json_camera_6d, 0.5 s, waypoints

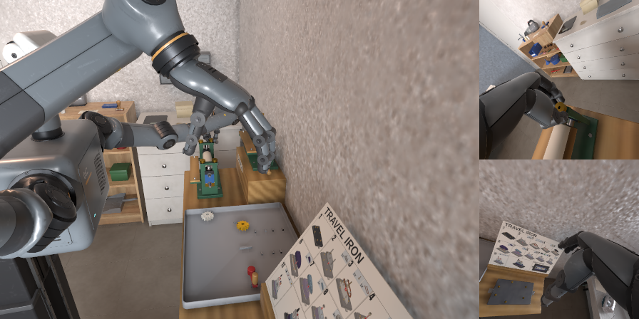R -19 -12 445, -1 90 44, 98 10 -18, 96, tips 17 -13 122, 29 106 123, 6 107 125, -18 107 121. L -145 -107 1529, -1 90 44, 81 27 -53, 20, tips 17 -28 124, 25 -63 125, 6 -65 124, -13 -40 66. Base. Camera 775, 1 -90 -44
{"right": {"position": [-0.019, -0.012, 0.445], "rotation": [0.211, -0.429, 0.878, 0.977, 0.103, -0.185], "gripper": 0.096, "thumb": [0.017, -0.013, 0.122], "index": [0.029, 0.106, 0.123], "middle": [0.006, 0.107, 0.125], "ring": [-0.018, 0.107, 0.121]}, "left": {"position": [-0.145, -0.107, 1.529], "rotation": [0.593, -0.347, 0.727, 0.805, 0.267, -0.529], "gripper": 0.020, "thumb": [0.017, -0.028, 0.124], "index": [0.025, -0.063, 0.125], "middle": [0.006, -0.065, 0.124], "ring": [-0.013, -0.040, 0.066]}, "base": [0.000, 0.000, 0.000]}

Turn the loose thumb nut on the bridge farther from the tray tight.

{"right": {"position": [-0.019, -0.011, 0.445], "rotation": [0.211, -0.430, 0.878, 0.977, 0.103, -0.185], "gripper": 0.096, "thumb": [0.017, -0.013, 0.122], "index": [0.029, 0.106, 0.124], "middle": [0.006, 0.107, 0.125], "ring": [-0.018, 0.107, 0.121]}, "left": {"position": [-0.145, -0.106, 1.529], "rotation": [0.823, -0.243, 0.514, 0.568, 0.365, -0.737], "gripper": 0.001, "thumb": [0.020, -0.060, 0.112], "index": [0.024, -0.050, 0.120], "middle": [0.006, -0.052, 0.118], "ring": [-0.013, -0.040, 0.061]}, "base": [0.000, 0.000, 0.000]}
